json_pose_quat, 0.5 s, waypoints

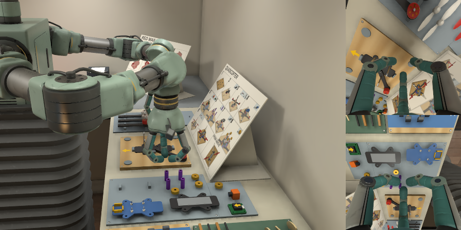R 450 -296 128, 0 1 -100, -87 49 0, 14, tips 0 -16 133, 13 7 132, -12 7 133. L 475 109 89, 1 0 -100, 36 93 0, 35, tips 0 25 146, 22 -13 146, -22 -13 146. Base. Camera 364 -1097 572, 12 92 -37, 99 -12 2
{"right": {"position": [0.450, -0.296, 0.128], "rotation": [0.003, -0.503, 0.864, 0.002], "gripper": 0.014, "thumb": [0.000, -0.016, 0.133], "index": [0.013, 0.007, 0.132], "middle": [-0.012, 0.007, 0.133]}, "left": {"position": [0.475, 0.109, 0.089], "rotation": [0.004, 0.184, 0.983, 0.001], "gripper": 0.035, "thumb": [0.000, 0.025, 0.146], "index": [0.022, -0.013, 0.146], "middle": [-0.022, -0.013, 0.146]}, "base": [0.000, 0.000, 0.000]}

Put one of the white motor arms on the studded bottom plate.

{"right": {"position": [0.451, -0.295, 0.128], "rotation": [0.003, -0.503, 0.864, 0.001], "thumb": [0.000, -0.015, 0.133], "index": [0.013, 0.008, 0.133], "middle": [-0.013, 0.008, 0.133]}, "left": {"position": [0.421, 0.305, 0.062], "rotation": [-0.001, -0.002, 1.000, 0.001]}}
